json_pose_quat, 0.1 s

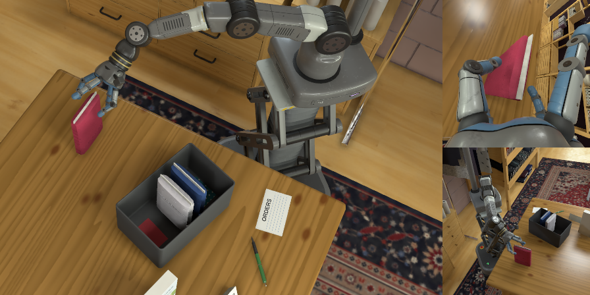R 18 -689 1097, 42 -71 -56, -87 -50 -1, 65, tips 0 -39 123, 95 0 110, 0 39 123, -95 0 110. Camera 967 -814 2554, -43 25 -87, 33 94 11
{"arm": {"position": [0.018, -0.689, 1.097], "rotation": [0.230, 0.764, -0.444, 0.407], "gripper": 0.065, "thumb": [0.000, -0.039, 0.123], "index": [0.095, 0.000, 0.110], "middle": [0.000, 0.039, 0.123], "ring": [-0.095, 0.000, 0.110]}}

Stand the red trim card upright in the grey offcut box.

{"arm": {"gripper": 0.059, "thumb": [0.000, -0.034, 0.123], "index": [0.097, 0.000, 0.109], "middle": [0.000, 0.034, 0.123], "ring": [-0.097, 0.000, 0.109]}}
